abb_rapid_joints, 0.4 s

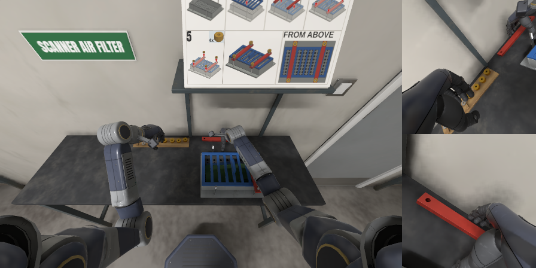R joints 13 35 -38 63 8 -56 26, 634 -126 18, 2 5 -100, 100 -2 2, 90, tips 15 -5 124, 21 99 125, 4 100 125, -13 100 121, -28 100 105. L joints -1 22 10 109 16 -94 -24, 501 194 172, 6 -3 -100, -94 35 -7, 26, tips 15 -27 124, 21 -67 125, 4 -68 125, -12 -68 122, -27 -70 109. Torso joints 686. Base. Head 0 49. Camera 112 0 685, 66 0 -75, 0 -100 0
T_ROB_R: MoveAbsJ [13.1,35.3,-37.8,63.1,7.8,-55.6,26.0], vmax, fine, tool0;
T_ROB_R: g_MoveTo 89.9;
T_ROB_R: Set_thumb [14.9,-5.5,124.5];
T_ROB_R: Set_index [21.3,99.2,125.4];
T_ROB_R: Set_middle [3.9,99.6,125.3];
T_ROB_R: Set_ring [-12.5,99.9,121.3];
T_ROB_R: Set_little [-28.0,100.1,104.6];
T_ROB_L: MoveAbsJ [-0.8,22.2,10.5,109.0,15.7,-94.3,-24.2], vmax, fine, tool0;
T_ROB_L: g_MoveTo 25.9;
T_ROB_L: Set_thumb [15.1,-26.6,124.3];
T_ROB_L: Set_index [21.0,-67.3,125.2];
T_ROB_L: Set_middle [4.4,-67.5,125.0];
T_ROB_L: Set_ring [-12.3,-68.0,121.8];
T_ROB_L: Set_little [-27.4,-70.0,109.2];
Set_torso [686.3];
Set_base [0.0,0.0,0.0];
Set_head [0.1,48.7];

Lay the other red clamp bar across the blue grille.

T_ROB_R: MoveAbsJ [13.1,35.1,-37.7,62.9,7.6,-55.1,26.0], vmax, fine, tool0;
T_ROB_R: g_MoveTo 80.6;
T_ROB_R: Set_thumb [14.9,-0.5,124.5];
T_ROB_R: Set_index [21.3,94.2,125.5];
T_ROB_R: Set_middle [3.9,94.6,125.3];
T_ROB_R: Set_ring [-12.5,93.9,121.3];
T_ROB_R: Set_little [-28.0,97.1,105.6];
T_ROB_L: g_MoveTo 26.2;
T_ROB_L: Set_thumb [15.0,-26.7,124.3];
T_ROB_L: Set_index [21.0,-67.4,125.2];
T_ROB_L: Set_middle [4.5,-67.7,125.0];
T_ROB_L: Set_little [-27.3,-70.1,109.3];
Set_base [0.0,-0.1,0.0];
